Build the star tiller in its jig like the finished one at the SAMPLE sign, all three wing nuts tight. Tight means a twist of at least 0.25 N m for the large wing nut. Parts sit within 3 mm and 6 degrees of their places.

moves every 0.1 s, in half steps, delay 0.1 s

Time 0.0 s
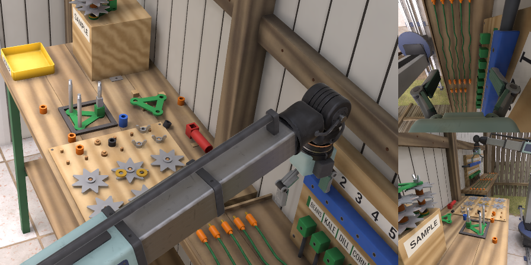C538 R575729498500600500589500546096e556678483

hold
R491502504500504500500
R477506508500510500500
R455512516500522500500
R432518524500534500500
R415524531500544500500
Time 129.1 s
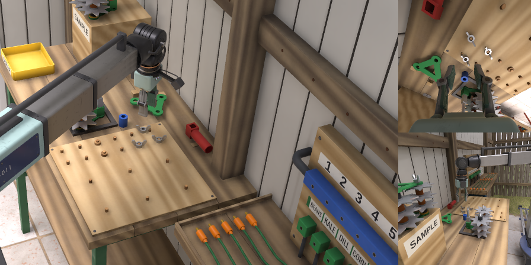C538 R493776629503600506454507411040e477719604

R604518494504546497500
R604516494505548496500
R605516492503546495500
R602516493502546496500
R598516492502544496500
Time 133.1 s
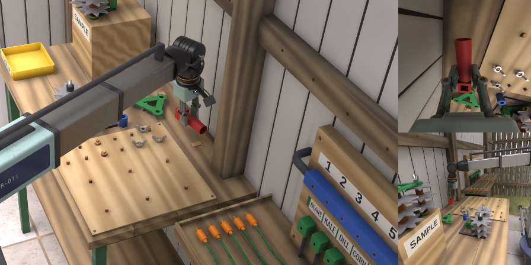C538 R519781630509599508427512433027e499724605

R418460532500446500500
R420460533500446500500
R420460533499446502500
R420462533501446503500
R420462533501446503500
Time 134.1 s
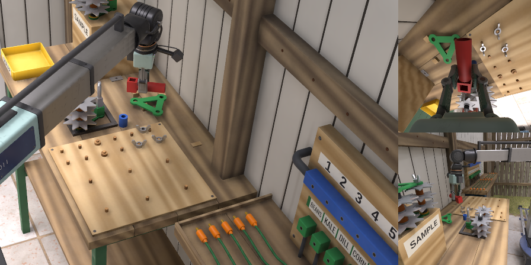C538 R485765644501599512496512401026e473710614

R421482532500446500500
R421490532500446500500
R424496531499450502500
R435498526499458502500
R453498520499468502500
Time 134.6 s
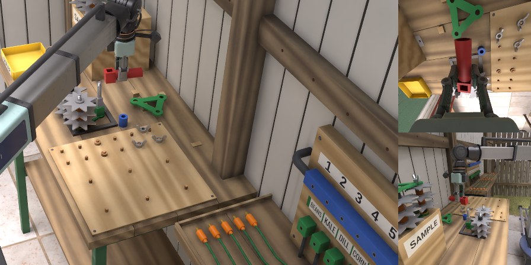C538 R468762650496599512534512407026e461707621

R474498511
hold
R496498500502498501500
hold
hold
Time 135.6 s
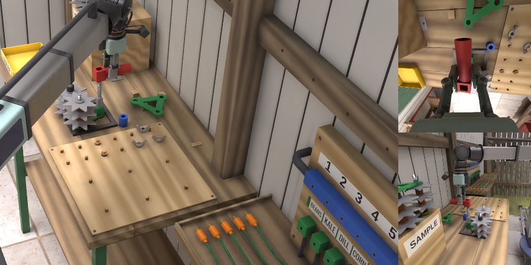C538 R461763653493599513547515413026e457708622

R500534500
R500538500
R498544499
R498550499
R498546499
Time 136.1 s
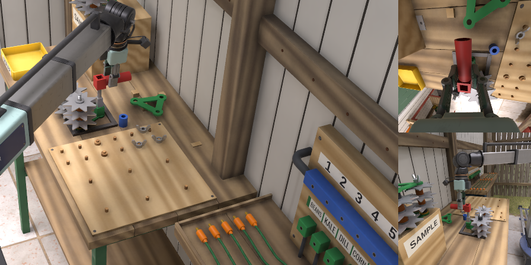C538 R462771653490598516546519413026e458715620

R501538498
R501530498
R500526500
R500530500
R500536500
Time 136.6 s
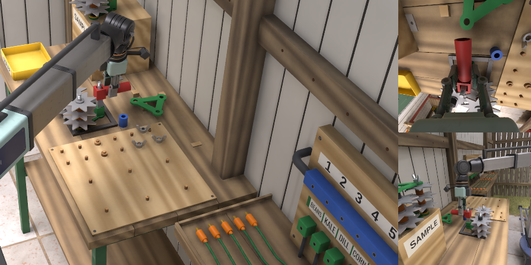C538 R462779653490598516546519413026e458723620

R500536500
R500532500
R500520500
hold
hold
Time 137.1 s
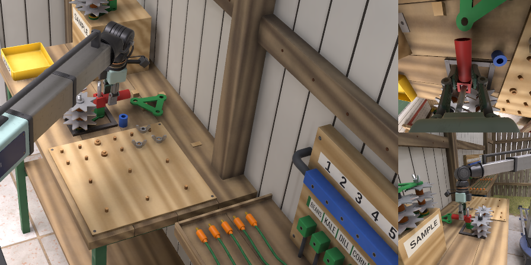C538 R462786653490598516546519413026e458729620

hold
R500502500500500500511
hold
hold
hold
hold
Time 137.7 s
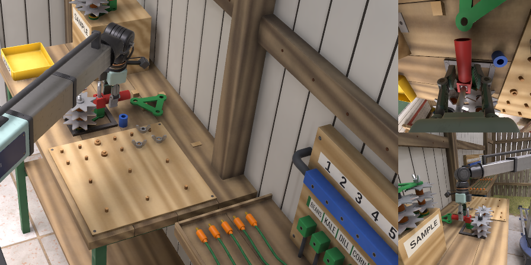C538 R462787653490598516546519413037e458729620

hold
R500494500
R500482500
R506464494498500499500
R513448484495500497500
R526446469488500493503
R540458453483500489500
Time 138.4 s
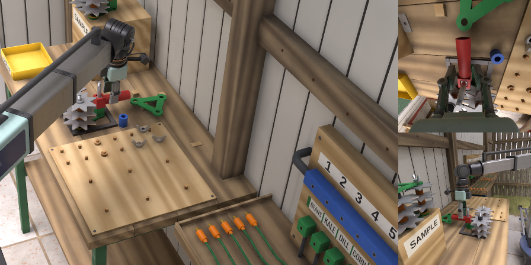C538 R462782652490598515546518413037e459725620

R548486446480500487500
R548516446482500488500
R539536455484500491500
R528540470488500493500
R517530482
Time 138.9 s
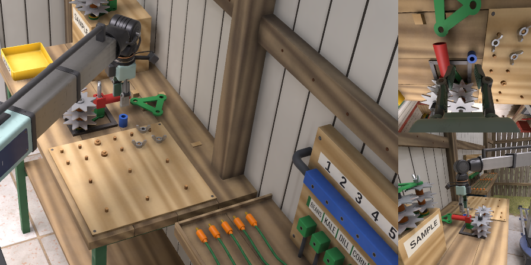C538 R471780642498600503547504412040e463722617

hold
hold
hold
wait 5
R498510499
R496524498
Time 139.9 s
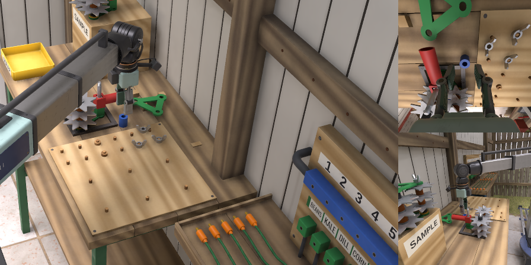C538 R473784640500600500547500412040e464726617

R496540498
R498552499
R498550499
R500542500
R500524500
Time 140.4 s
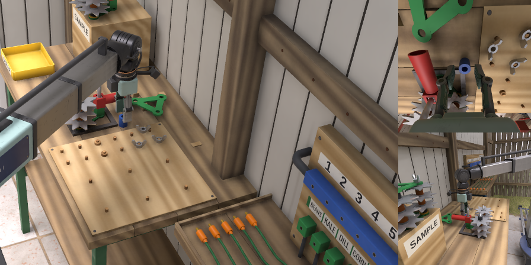C538 R473791639500600500547500412040e463732616

R500512500
hold
hold
R500500500500500500471
hold
hold
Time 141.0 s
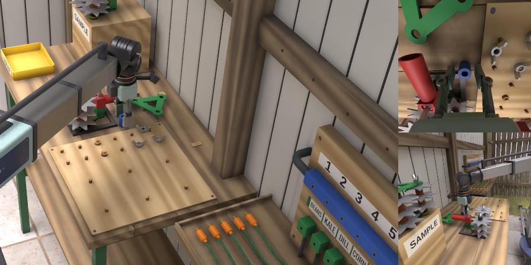C538 R473795640500600500547500412041e463735616

hold
hold
hold
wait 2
R500486500
R499466502
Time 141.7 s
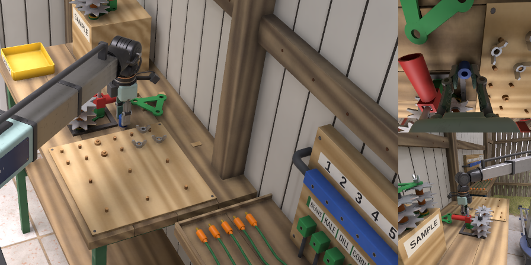C538 R473794640500600500547500412025e463735617

R494434503
R487406507
R474386513
R463382518
R456386521
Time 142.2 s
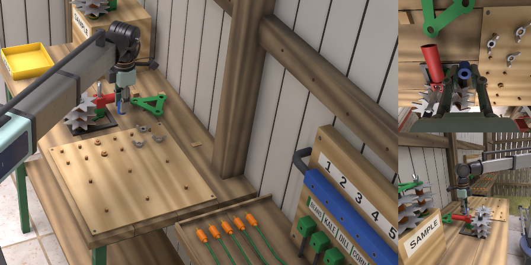C538 R471781641500600500547500412025e461723617

R454398525
R448426528500502500500
R441458532
R440482531
R450494525
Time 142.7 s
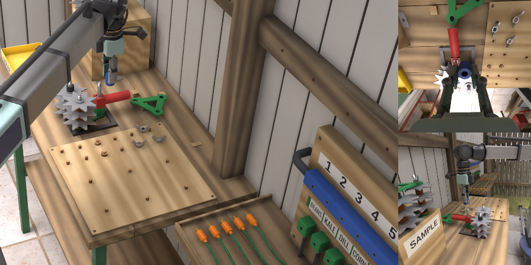C538 R461762646500600500547500412025e452706622

R471498516
R486500508
hold
hold
hold
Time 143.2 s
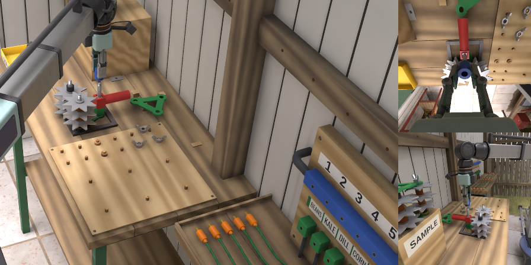C538 R454761649500600500547500412025e447706625

R500508500499500502500
R500516500
R500526500
R500532500
R500536500
R500538500
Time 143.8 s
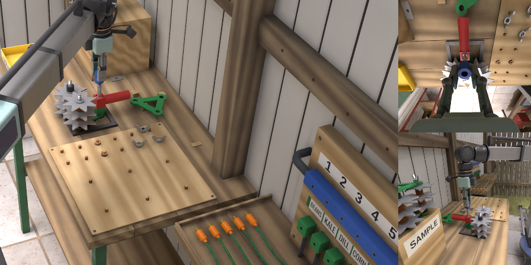C538 R454765649499600500547500412025e447709626

R500544500
R500550500
R500548500
R500538500
R500522500
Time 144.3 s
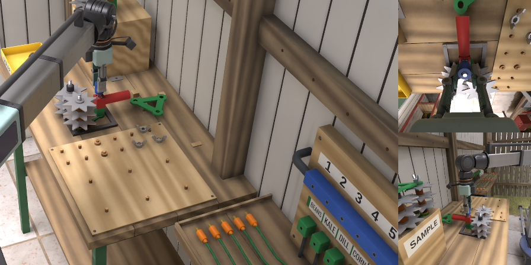C538 R454774649499600500547500412025e447717626

hold
hold
hold
R500502500500500500511
hold
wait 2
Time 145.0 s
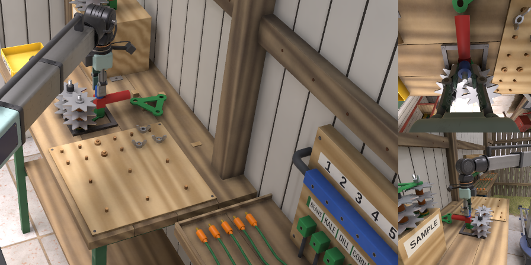C538 R454777649499600500547500412025e447720625

hold
hold
R500490500
R500474500
R508452502500496500500
R519434506500490500500
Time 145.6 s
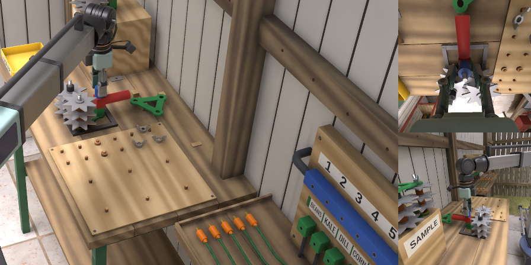C538 R454776649499600500547500412036e447719625

R537432511500478500493
R555442517500466500500
R569462520500456500500
R577478522500452500500
R580490521500450500500
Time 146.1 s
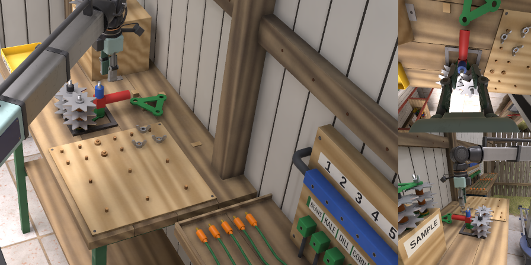C538 R462764652499600500561500421029e454708628

R579504523500450500500
R579522523500452500500
R579544523501452498500
R579562523501452498500
R580574521501450498500
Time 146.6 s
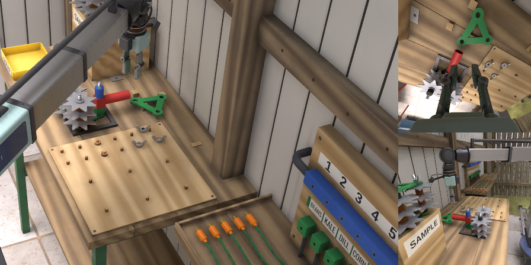C538 R479766657499600500585501447029e470710634

R577580522500450500500
R577582522500452500500
R569572520500458500500
R553558516501466498500
R534536509501478498500
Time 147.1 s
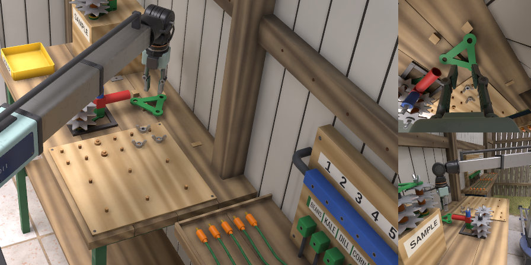C538 R495782661499600500598501480029e484724639

R517520502
R506506501
hold
hold
R500506500
R498516499
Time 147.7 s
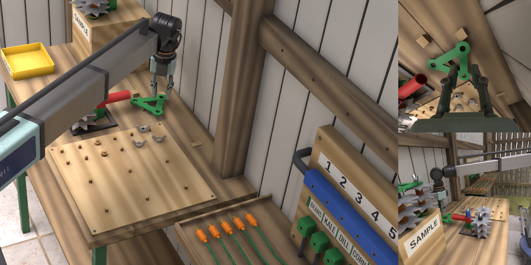C538 R499786662500600500599500489029e488728640

R496530498
R496540498
R498538499
R500532500
R500518500
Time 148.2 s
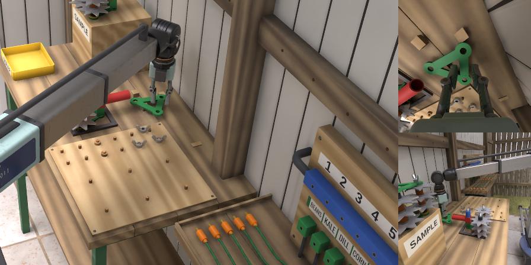C538 R499792662500600500599500489029e488733640

hold
hold
R500500500500500500479
hold
hold
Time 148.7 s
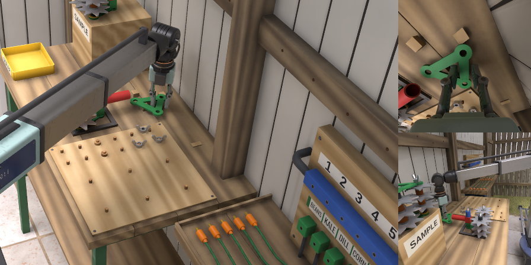C538 R499794662500600500599500489029e488735640

hold
hold
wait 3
R500484500
R500466500
R496434498500504500500
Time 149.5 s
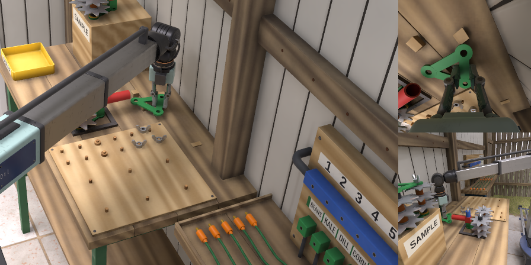C538 R499794662500600500599500489019e488735640

R489412496500512500500
R472410489500534500500
R454422484500554500500
R437442477499574502500
R428452474499586502500
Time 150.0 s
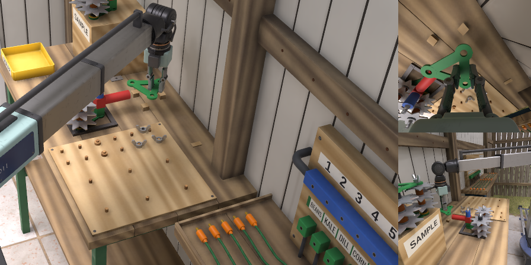C538 R494778660501600500595499469019e484721638

R421458473499592502500
R420460472500594500500
R420460472500594500500
R420460472500596500500
R420466472500596500500
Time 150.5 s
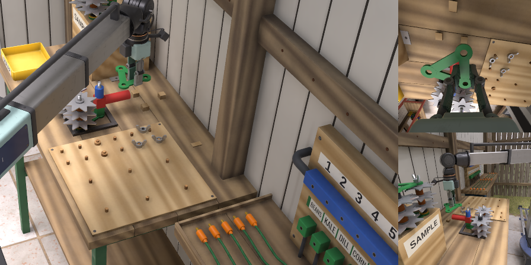C538 R478769655500600499555499417019e470713632

R421474473500596500500
R421482473501596503500
R421488473501596503500
R420494472502596501500
R420496472500594500500
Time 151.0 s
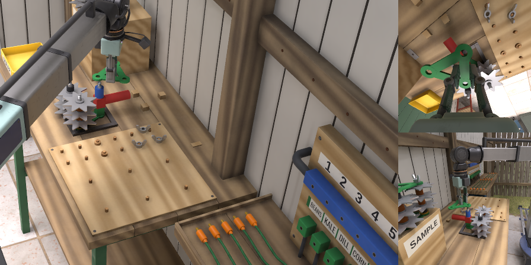C538 R461765649499600500489499401019e455709626

R420498472500594500500
R421498473501594503500
R423498474502592501500
R429498475502586501500
R444498481500568500500
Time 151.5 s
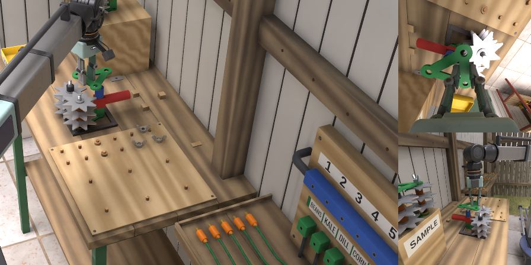C538 R444764643499600500429500430019e440709619

R462500486500548500500
R479500493500526500500
R490500497500512500500
hold
R500498500
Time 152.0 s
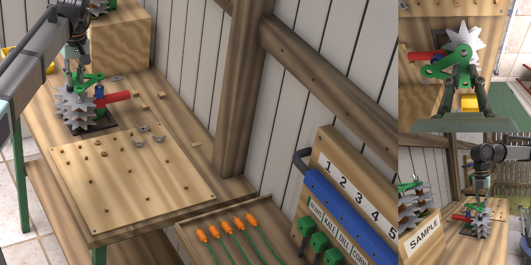C538 R438765640499600501412499452019e433709616

hold
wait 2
R501508498
R501516498501500503500
R501528498
R500532500
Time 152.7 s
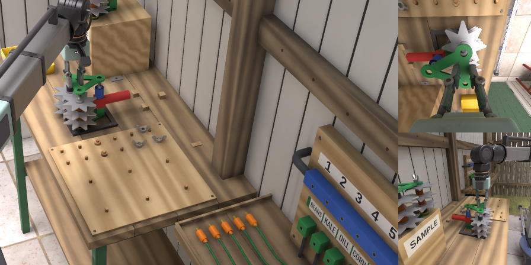C538 R438766640498600501412499452019e433710616

R500532500
R500528500
R500518500
hold
hold
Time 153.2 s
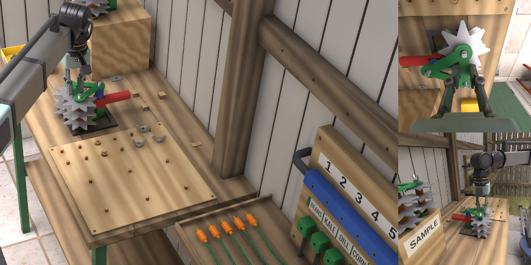C538 R438772640498600501412498452019e433715616

hold
R500500500500500500510
R500500500500500500507
hold
hold
R500496500
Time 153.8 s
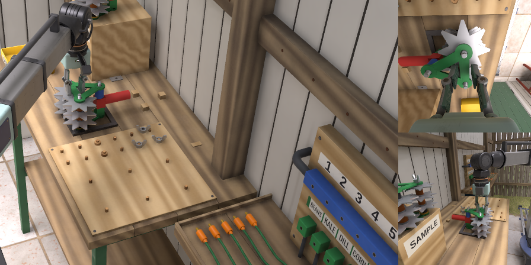C538 R438772640498600501412498452026e433716616

R500484500
R501468498500496500500
R511462492500482500500
R524462486500460500529
R543468476500430500500
